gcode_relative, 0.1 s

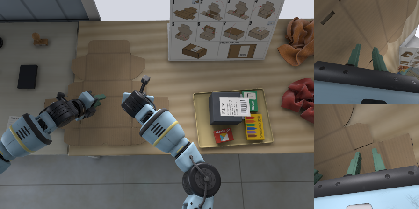R 710 -143 46, 38 0 -92, -13 -99 -5, 28. L 704 18 44, 46 -43 -78, 52 -58 63, 30. Base. Camera 411 -213 1023, 27 0 -96, -1 -100 0

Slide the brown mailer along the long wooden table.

T1 G91 G1 X-0.1 Y-0.1 Z-6.4 A0.0 B0.0 C0.0 S9.8
T2 G91 G1 X0.0 Y0.1 Z-6.0 A0.0 B0.0 C0.0 S9.8
